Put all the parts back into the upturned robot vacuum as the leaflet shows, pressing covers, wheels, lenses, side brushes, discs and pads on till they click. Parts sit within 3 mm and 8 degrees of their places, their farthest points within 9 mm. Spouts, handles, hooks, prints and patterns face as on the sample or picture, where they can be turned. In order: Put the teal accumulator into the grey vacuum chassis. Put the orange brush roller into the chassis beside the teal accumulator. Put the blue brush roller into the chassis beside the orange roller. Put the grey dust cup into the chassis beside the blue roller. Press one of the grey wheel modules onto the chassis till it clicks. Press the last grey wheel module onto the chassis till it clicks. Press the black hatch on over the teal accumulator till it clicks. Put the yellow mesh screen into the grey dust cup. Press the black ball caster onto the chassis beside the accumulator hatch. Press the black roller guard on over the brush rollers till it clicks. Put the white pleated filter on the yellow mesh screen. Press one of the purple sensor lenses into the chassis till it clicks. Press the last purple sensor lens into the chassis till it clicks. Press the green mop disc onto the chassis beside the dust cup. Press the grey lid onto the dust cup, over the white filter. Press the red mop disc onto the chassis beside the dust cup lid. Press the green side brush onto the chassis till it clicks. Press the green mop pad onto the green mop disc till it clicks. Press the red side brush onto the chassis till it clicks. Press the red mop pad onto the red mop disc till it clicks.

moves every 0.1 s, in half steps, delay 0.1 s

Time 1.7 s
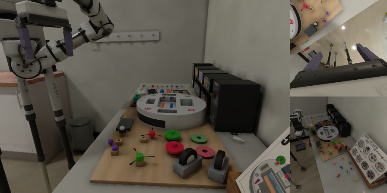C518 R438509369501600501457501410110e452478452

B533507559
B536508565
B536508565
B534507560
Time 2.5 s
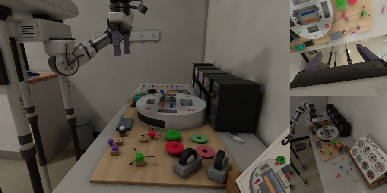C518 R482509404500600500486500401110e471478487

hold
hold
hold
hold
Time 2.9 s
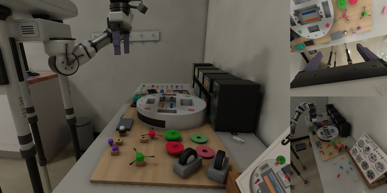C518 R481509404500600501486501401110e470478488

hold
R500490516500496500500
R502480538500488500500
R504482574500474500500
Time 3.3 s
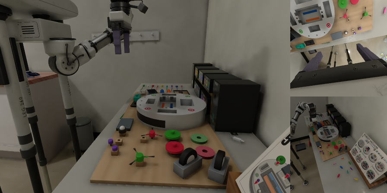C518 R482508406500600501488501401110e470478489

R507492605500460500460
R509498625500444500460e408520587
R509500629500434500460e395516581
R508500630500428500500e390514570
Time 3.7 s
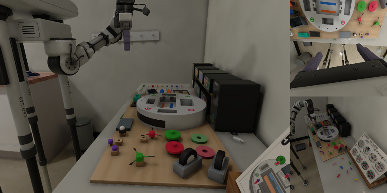C518 R483506428500600500521500402103e456481503

R508500630501426502460e375494556
R509502632501422502460e366478540
R508506630502420499461e379486528
R508518628502424499500e401504522
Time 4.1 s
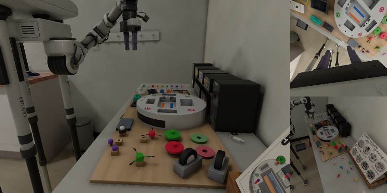C518 R484506456499600500569500428045e431481516

R509532625501428502500e418516519
R509550618501434502500e430524516
R509568609502442499500e441530514
R507588594502456499500
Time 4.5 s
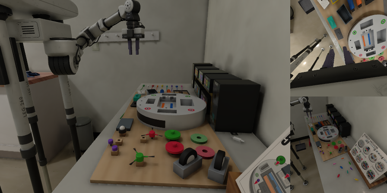C518 R485515481499600500596501471028e412484520

R506600580502470499500
R505612562502486499500
R504620549
R503626536
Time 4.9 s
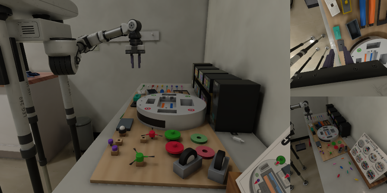C518 R486536497500600500599500490028e404494524

R503626524
R502620515
R500606507
R499578503
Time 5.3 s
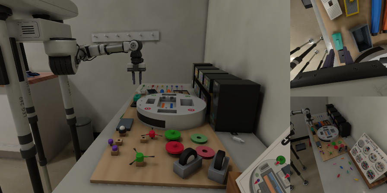C518 R486562502500600500599500489028e401509526

R501548502
R502522499
hold
R500500500
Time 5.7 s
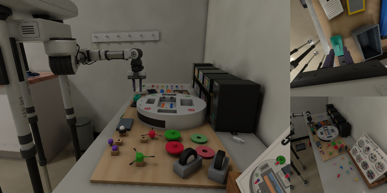C518 R486571502500600500599500489028e401514527

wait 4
R496512498
R493524497
R495528499500502500500
R497524499
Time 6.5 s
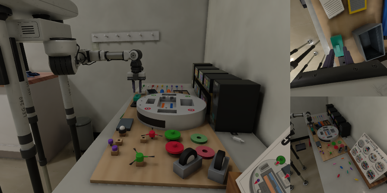C518 R486574502500600500599500489028e400516527

R500520500
R500516500
R500510500
R500504500
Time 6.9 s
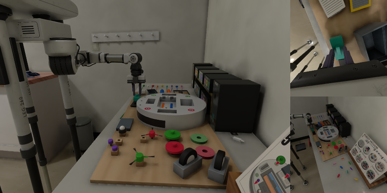C518 R486578501500600500599500488028e400518527

hold
R500500500500500500481
hold
hold
hold
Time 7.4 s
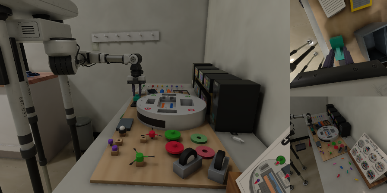C518 R486579501500600500599500488027e400518527

hold
hold
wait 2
R500484500
R502466499
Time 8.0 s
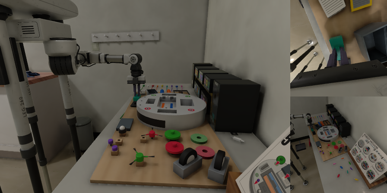C518 R486579501500600500599500488012e400518527

R503444493
R507426480
R515418451498502501500
R527424424
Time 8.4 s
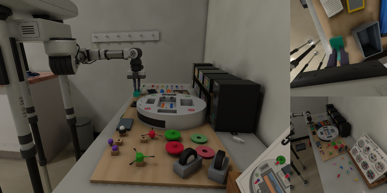C518 R486568500500600500599500488012e401512527

R536448400500502500500
R539474386500504500500
R541490380500504500500
R541496380500504500500
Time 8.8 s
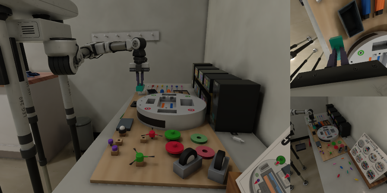C518 R493557480500600500599500486012e416505526

R542500379
R542500382500502500500
R537500390500502500500
R533504403
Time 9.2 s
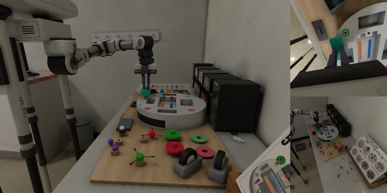C518 R502557456499600501599501484012e440501519

R522512436
R510516471
R503512493
R500504500
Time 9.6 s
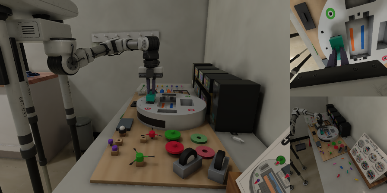C518 R507559441499600501599501484012e454500512

R500500500
hold
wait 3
R497502499
R496504500
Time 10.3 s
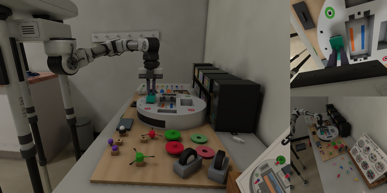C518 R507560441500600501599501484012e454500513

R497506499
R498506501
R500508500
R500508500
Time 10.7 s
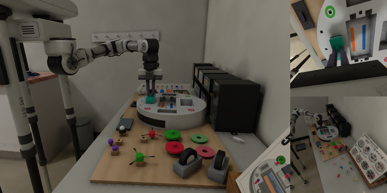C518 R507561441500600501599501484012e454501513

hold
R500504500
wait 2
R500516500
R500528500
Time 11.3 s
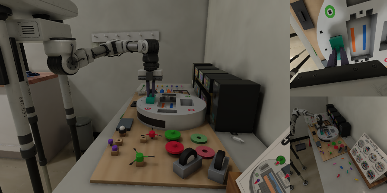C518 R507562441499600500599501484012e454502513

R500538500
R500536500
R500536500
R500536500
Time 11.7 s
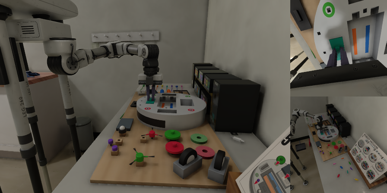C518 R507568441500600501599501484012e454504513

R499532498
R500526500
R500516500
R500510500
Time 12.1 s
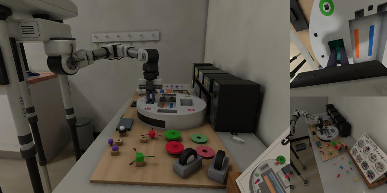C518 R507572441500600501599500484012e455506513

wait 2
R500504500
R500502500500502500505
hold
R500500500
R500500500500500500500
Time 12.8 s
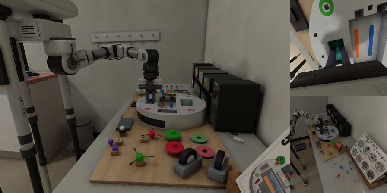C518 R507572441500600500599500483017e455506513

R500498500
R500480500
R502456503
R510434520501500502500
R520430542500498504519
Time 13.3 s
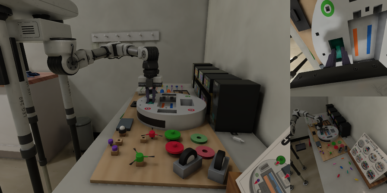C518 R507568441500600500599500483017e454504513

R536452572500498507500
R547482595501496509500
R552498607502496511500
R553502608503496512500
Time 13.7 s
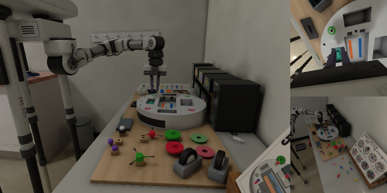C518 R513558455495600501599505485017e450501515

R553502608503496512500
R553500608503496512500
R551500609504494511500
R553502608504494511500
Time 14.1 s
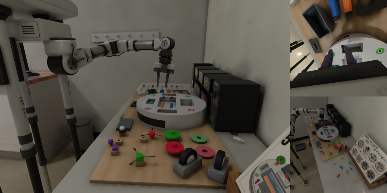C518 R524558478486599501598514488036e451502515

R553502608503496512500e539486472
R553502608502498511500
R555502609504498507500
R551514602504498507500
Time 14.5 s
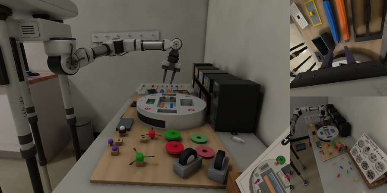C518 R535558501477597501597523491036e459501509

R537544571
R520570537
R508564514
R505542504
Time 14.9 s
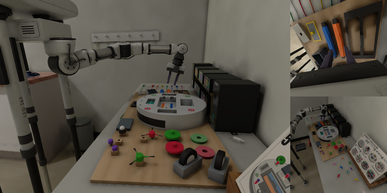C518 R542566516473596502596527493036e469507503

R502520499
R500508500
hold
hold
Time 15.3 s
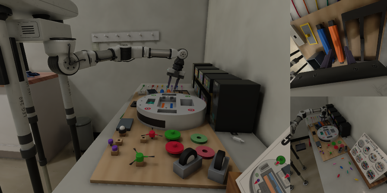C518 R542572517474596502596526493036e469510503

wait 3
R493514500
R487530498
R486536499
R488532500
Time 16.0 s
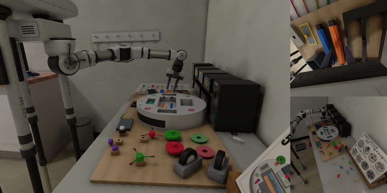C518 R541574517474596503596526493036e467511505

R491528501
R496522500
R498512501
hold
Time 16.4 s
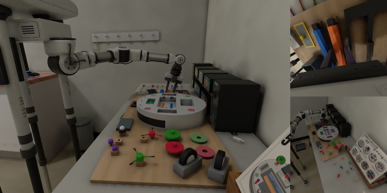C518 R539581517474597502596526493036e466514506

hold
R499500498500500500464
hold
hold
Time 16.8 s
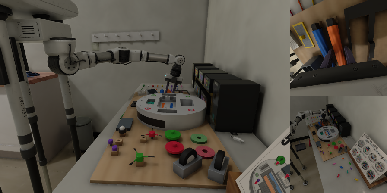C518 R539581516474597503596526493036e466514506

hold
hold
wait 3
R500484500
R499464498
